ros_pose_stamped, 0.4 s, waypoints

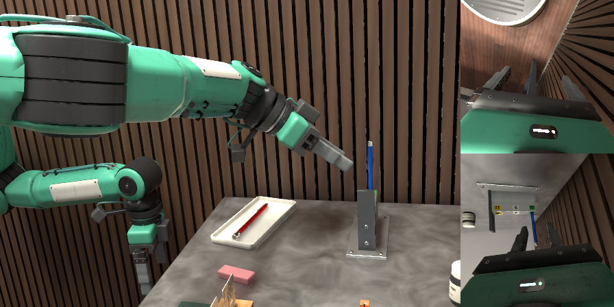R 736 167 941, 75 14 -64, -18 98 0, 41. L 359 250 685, 0 0 -100, 0 100 0, 110. Camera 679 -679 1244, -14 94 -31, 99 11 -10
right_pose: {position: {x: 0.7363, y: 0.1674, z: 0.9413}, orientation: {x: -0.082, y: 0.903, z: 0.040, w: 0.420}}
right_gripper: {position: 0.0405}
left_pose: {position: {x: 0.3589, y: 0.2504, z: 0.6853}, orientation: {x: 0.000, y: -1.000, z: 0.001, w: 0.001}}
left_gripper: {position: 0.1100}

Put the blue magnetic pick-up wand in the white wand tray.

right_pose: {position: {x: 0.7504, y: 0.1627, z: 0.9335}, orientation: {x: -0.082, y: 0.903, z: 0.040, w: 0.420}}
right_gripper: {position: 0.0335}
left_pose: {position: {x: 0.3592, y: 0.2500, z: 0.6853}, orientation: {x: 0.000, y: -1.000, z: 0.000, w: 0.001}}
